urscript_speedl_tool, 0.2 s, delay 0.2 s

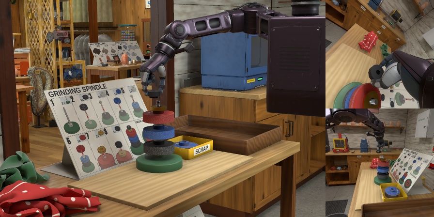R -32 201 1458, 0 100 0, -83 0 -56, 23, tips 13 15 104, 13 63 105, 6 38 53, -8 35 47, -18 35 43. Base. Camera 1325, 0 17 99, 100 2 0

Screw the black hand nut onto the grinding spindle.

speedl(in_tool([-0.028, -0.047, -0.008, 0.00, -0.04, -0.69]), a=5)
rq_move(232)
set_thumb([0.000, 0.000, 0.000])
set_index([0.000, 0.000, 0.000])
set_middle([0.000, 0.000, 0.000])
set_ring([0.000, 0.000, 0.000])
set_little([0.000, 0.000, 0.000])
set_base([0.000, 0.000, 0.00])
